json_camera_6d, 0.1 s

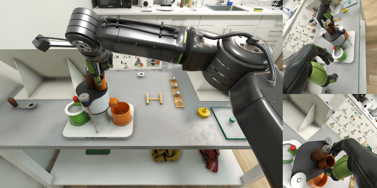R -147 -52 487, -1 74 68, -18 -67 72, 28, tips 15 27 124, 23 69 125, 5 69 124, -10 43 56, -22 42 52. L -411 -30 349, 0 75 66, -82 37 -43, 33, tips 15 -23 125, 24 -71 125, 7 -71 125, -10 -40 66, -21 -40 59. Base. Head 0 41. Camera 1337, 0 -75 -66
{"right": {"position": [-0.147, -0.052, 0.487], "rotation": [-0.984, 0.111, -0.138, -0.177, -0.668, 0.723], "gripper": 0.028, "thumb": [0.015, 0.027, 0.124], "index": [0.023, 0.069, 0.125], "middle": [0.005, 0.069, 0.124], "ring": [-0.010, 0.043, 0.056], "little": [-0.022, 0.042, 0.052]}, "left": {"position": [-0.411, -0.030, 0.349], "rotation": [0.569, 0.544, -0.616, -0.822, 0.375, -0.428], "gripper": 0.033, "thumb": [0.015, -0.023, 0.125], "index": [0.024, -0.071, 0.125], "middle": [0.007, -0.071, 0.125], "ring": [-0.010, -0.040, 0.066], "little": [-0.021, -0.040, 0.059]}, "base": [0.000, 0.000, 0.000], "head": [0.000, 0.722]}

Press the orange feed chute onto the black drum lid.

{"right": {"position": [-0.147, -0.046, 0.492], "rotation": [-0.984, 0.111, -0.138, -0.177, -0.660, 0.730], "gripper": 0.013, "thumb": [0.020, 0.065, 0.108], "index": [0.021, 0.048, 0.118], "middle": [0.005, 0.052, 0.117], "ring": [-0.011, 0.042, 0.056], "little": [-0.022, 0.042, 0.052]}, "left": {"position": [-0.411, -0.030, 0.349], "rotation": [0.569, 0.543, -0.617, -0.822, 0.375, -0.429], "gripper": 0.033, "thumb": [0.015, -0.023, 0.125], "index": [0.024, -0.072, 0.126], "middle": [0.007, -0.071, 0.125], "ring": [-0.010, -0.040, 0.066], "little": [-0.021, -0.040, 0.059]}, "base": [0.000, 0.000, 0.000], "head": [-0.002, 0.723]}
